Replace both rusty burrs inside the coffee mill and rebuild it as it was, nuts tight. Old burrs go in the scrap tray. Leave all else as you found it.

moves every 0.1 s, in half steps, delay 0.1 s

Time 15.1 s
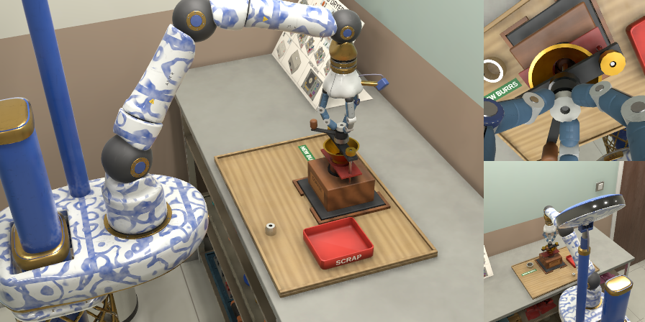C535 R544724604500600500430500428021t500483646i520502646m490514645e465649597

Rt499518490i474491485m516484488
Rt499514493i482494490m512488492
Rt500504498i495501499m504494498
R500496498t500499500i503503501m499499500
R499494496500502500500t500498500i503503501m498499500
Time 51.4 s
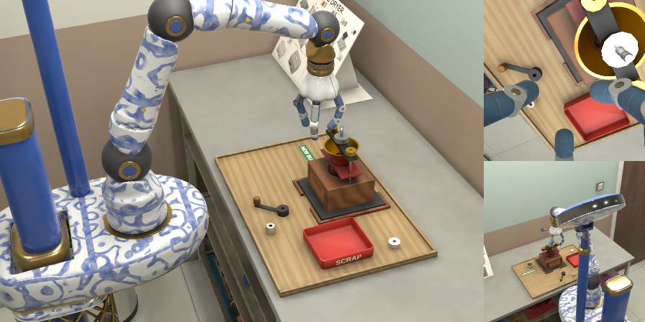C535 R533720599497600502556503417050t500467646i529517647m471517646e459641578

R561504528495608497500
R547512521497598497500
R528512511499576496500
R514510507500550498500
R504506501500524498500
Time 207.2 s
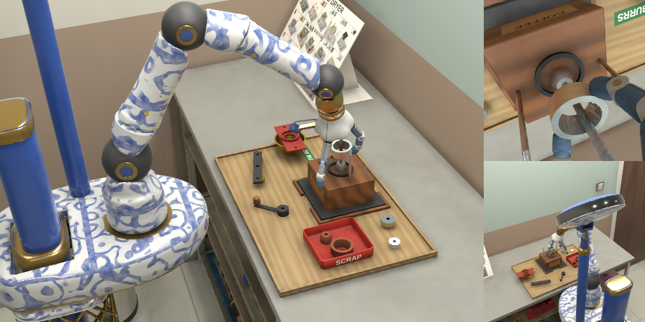C535 R542743599515594532545465582105t500388626i530515649m468516649e463643572

R498524500
R500510500
R500502500
hold
hold
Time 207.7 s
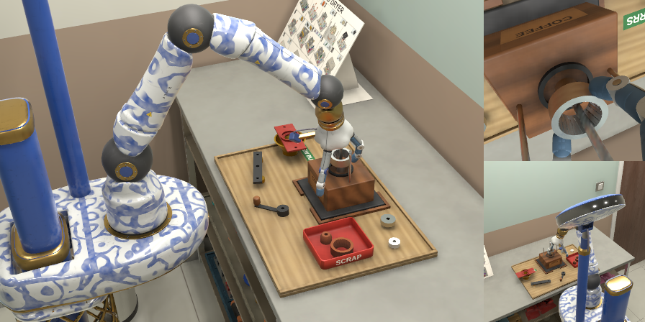C535 R542747600515594532545465582105t500388626i530515649m468516649e465644572

R500502498
R500506500
R499510502500502500500
R499514502
R498512500
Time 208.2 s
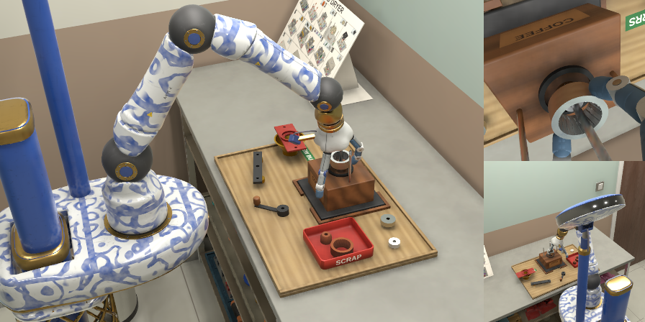C535 R542749600516594531546465582105t500388626i530515649m468516649e466644573

R500508500
R500506500
R500508500
R500506498
R498504499
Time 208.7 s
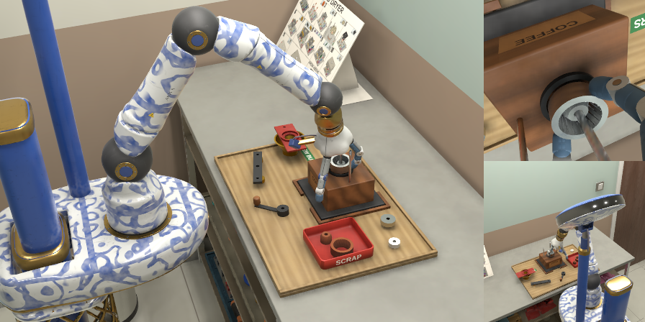C535 R542752600516594531545465582105t500388626i530515649m468516649e467645572

R498502499
R500502500
R500504502
R500506502
hold
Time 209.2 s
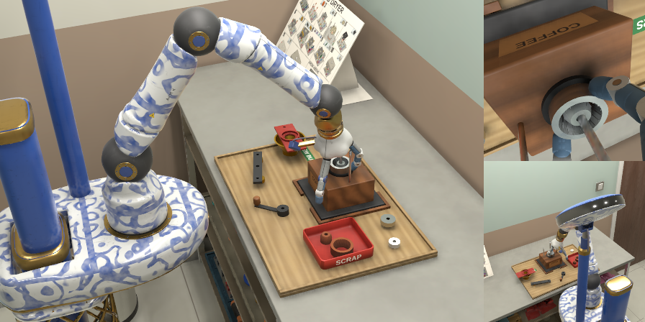C535 R542753600516594531546465582105t500388626i530515649m468516649e468646572

hold
hold
Ri510506500m490506500
hold
Ri511506500m489506500
Ri507505499m495504499
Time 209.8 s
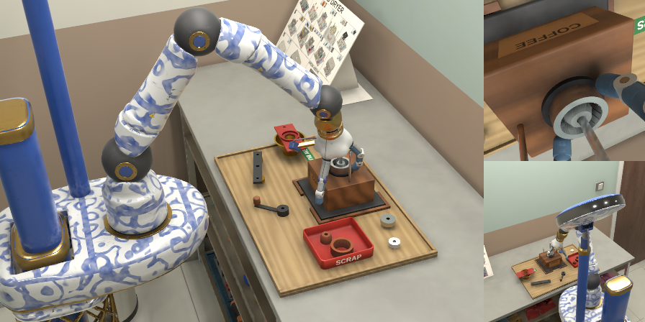C535 R542753600516594531545465582118t500388626i539520649m459521649e468646572

Ri502502499m500501499
R500500500i499501498m503500498
Ri498500499m503500499
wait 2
R500492500
R500482500
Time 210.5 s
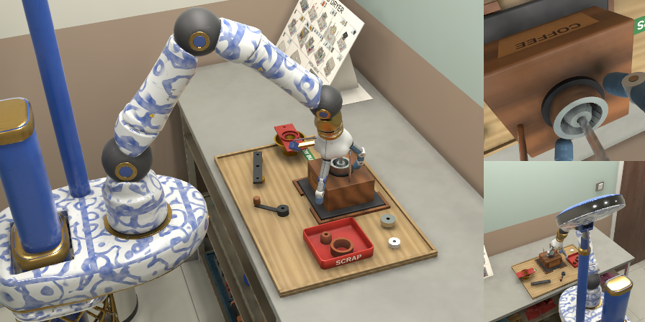C535 R542752600516594531545465582119t500388626i540522647m461522647e467645572

R500466500i499500499
R500454500
R500446500
R500444500
R500444500
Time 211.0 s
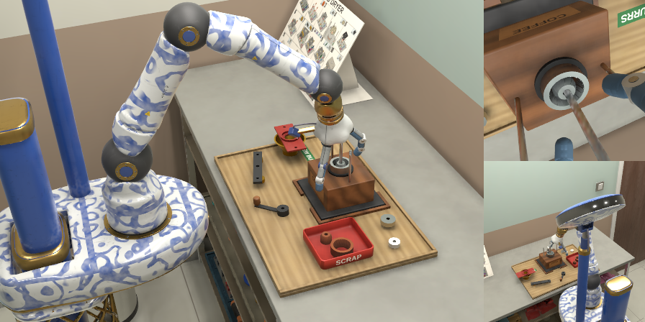C535 R542740600516594531546465582118t500388626i539522646m461522647e461642572

R500442500
R497438505500502502500
R494434510499508502500
R482444527497520503500
R467460550495530505500
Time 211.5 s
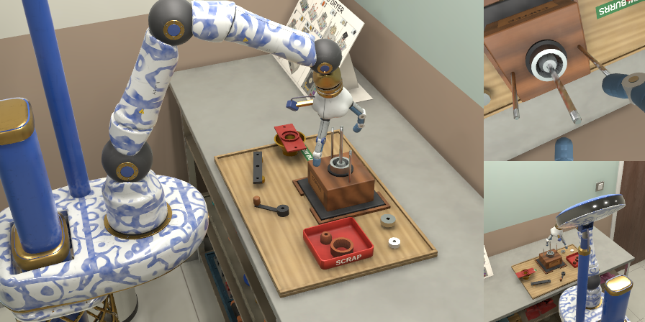C535 R540724603517594529552467578118t500388626i539522646m461522647e453638573

R452484572496534507500
R446502586495536505500
R440516590497532505500
R438524590499530504500
R441532585497528503500
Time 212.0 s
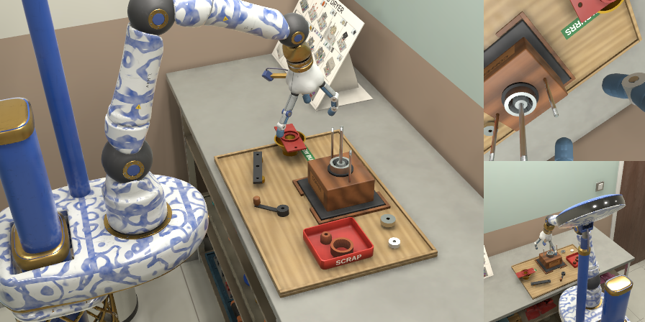C535 R525725625520596520576472559118t500388626i539522646m461522647e444636579

R445538584497526503500
R447548582499526502500
R449560575499526502500
R455570565498526500500
R462578559500526500500e508520564
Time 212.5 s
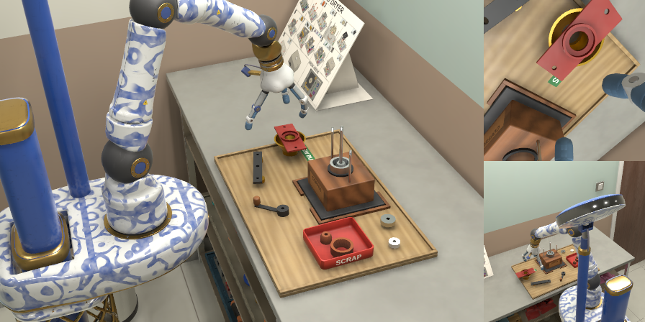C535 R511739646523597511588474540118t500388626i539522646m461522647e446638591

R470584545500526500500e509526566
R477584531498524499500e512528561
R487566516500518498500
R494542508500510500500
R499520502500504500500
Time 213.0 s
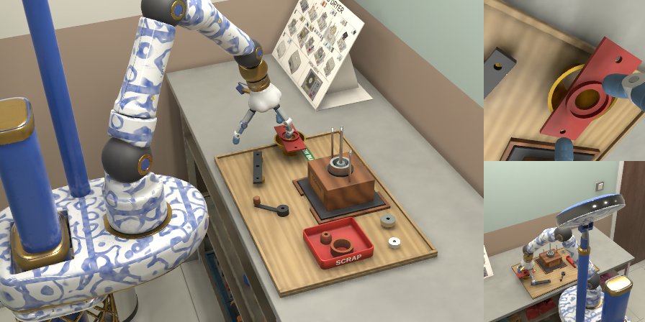C535 R506758653525597506594474523118t500388626i539522646m461522647e448645605

hold
hold
R500498498
Ri510506500m489507500
Ri513508500m487508500
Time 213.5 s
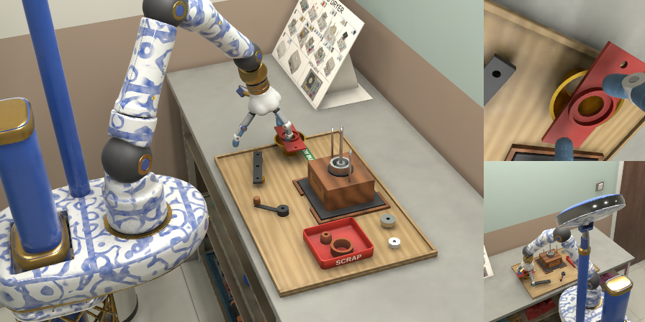C535 R506759654525597506594474522120t500388626i540523646m459523647e448645606

Ri513508500m487508500
Ri513508499m487508498
Ri511506499m488507498
Ri509505499m490506498
Ri507504499m493504499
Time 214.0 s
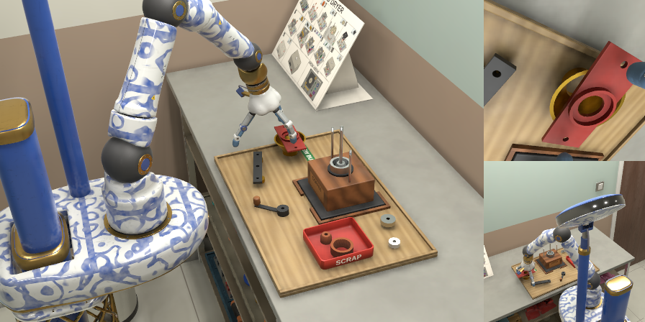C535 R506759653525597506594474522142t500388626i559534646m439535646e448645606

Ri506503500m495503500
Ri505503500m496502500
Ri504503500m496502500
Ri505503499m495502499
Ri505503499m496503499
Ri505503499m496503499
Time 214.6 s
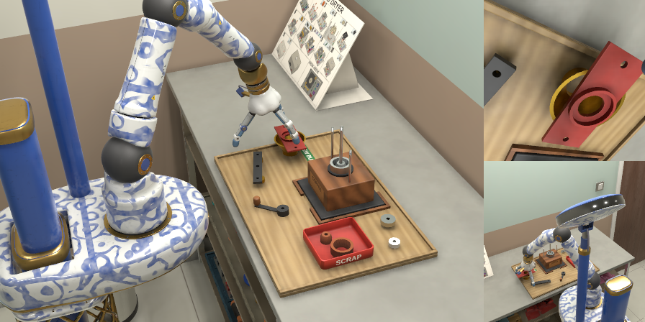C535 R506759653525597506594474522142t500388626i568540645m431540645e448645606

R500502500i506503499m494504499
R500510500i506503499m494503499
R500520500i506503498m494503498
R501532498i506504498m495503498
R501540498
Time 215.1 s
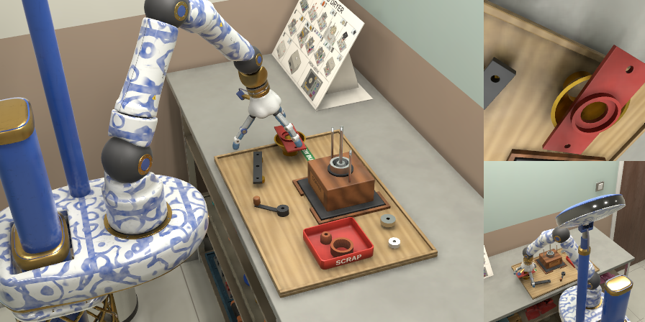C535 R506764653525597506594474522142t500388626i577545643m423545643e450647608

R500532500
R500520500
hold
R500502500
hold
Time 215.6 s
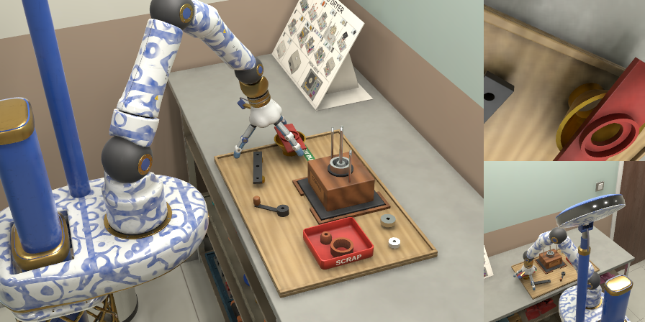C535 R506769653525597506594474522142t500388626i580547642m420546642e451649610

hold
Ri495497502m506496503
Ri494496503m509495504
Ri493495503m509494504
Ri492495503m508495503
Ri492495503m510494503
Ri489496503m512494503
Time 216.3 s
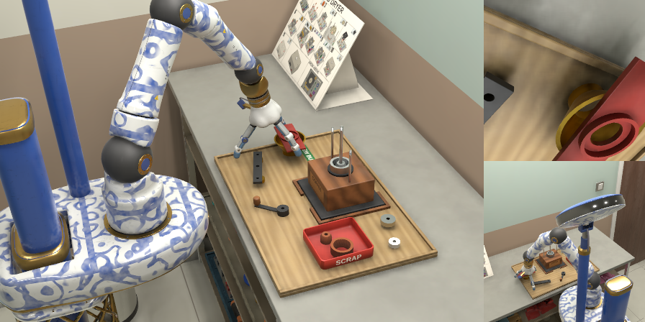C535 R506769653525597506594474522142t500388626i574541645m427541645e451649610

Ri487496504
Ri485497504m510498503
hold
Ri487497504
hold
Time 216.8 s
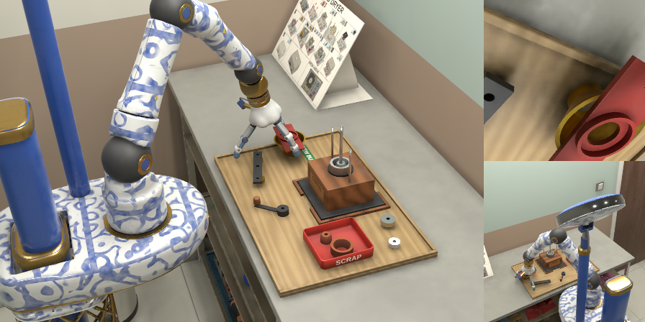C535 R506769653525597506594474522142t500388626i572539645m428538645e451649610

hold
R500498498
R500496500
R500490500
R500482500
R500482500
R500484500
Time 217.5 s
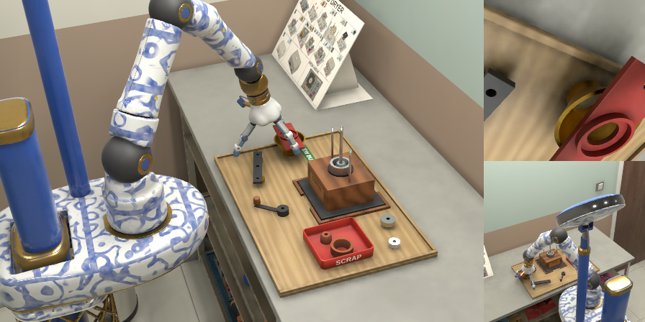C535 R506766653525597506594474522142t500388626i572539645m428538645e450648609

hold
hold
hold
R500484500
R501466498
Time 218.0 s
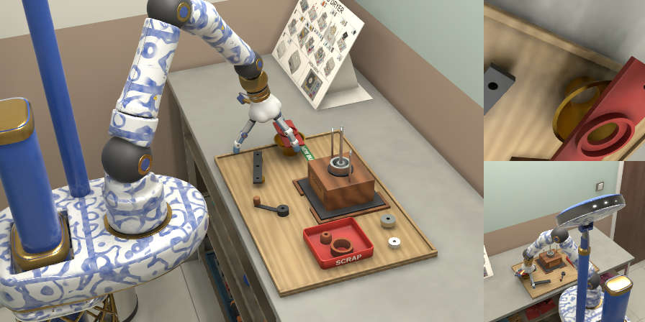C535 R506764653525597506594474522142t500388626i572539645m428538645e450647608

R502442493502498500500
R507422488
R512410476500498500500
R520410466
R527414454500498498500
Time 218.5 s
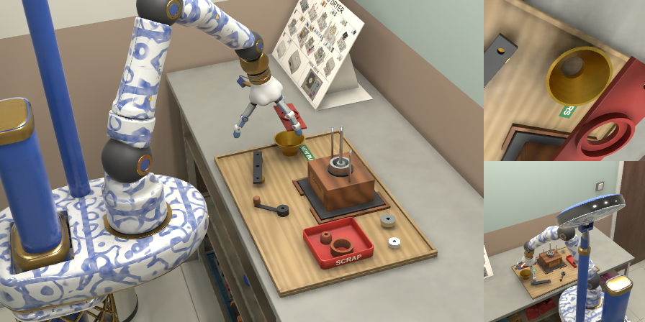C535 R508745649525596507594474524142t500388626i572539645m428538645e444640595

R533422442500498498500
R538434430
R543444425500498500500
R546454420500498498500
R549464415500498498500
